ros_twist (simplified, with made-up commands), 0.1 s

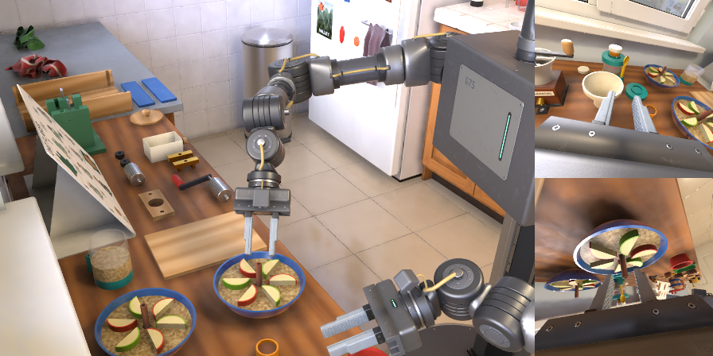R 610 34 102, 24 67 -70, -94 33 0, 36. L 569 332 143, 94 -8 -34, -9 -100 0, 31. Camera 822 928 816, -21 -83 -51, -97 25 -1

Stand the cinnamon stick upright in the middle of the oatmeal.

right_twist: {linear: {x: -0.048, y: -0.141, z: 0.185}, angular: {x: 0.00, y: 0.00, z: 0.00}}
right_gripper: {position: 0.036}
left_twist: {linear: {x: 0.000, y: 0.000, z: 0.000}, angular: {x: 0.00, y: 0.00, z: 0.00}}
left_gripper: {position: 0.031}
